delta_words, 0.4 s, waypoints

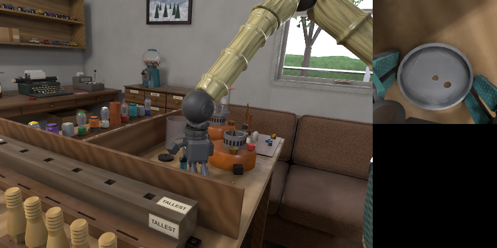R 38 357 637, 1 100 1, -25 -1 97, 112. Camera 358, 1 27 96, 100 -5 0

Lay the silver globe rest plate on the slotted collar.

R left 1 away 1 tipaway 0 close 40
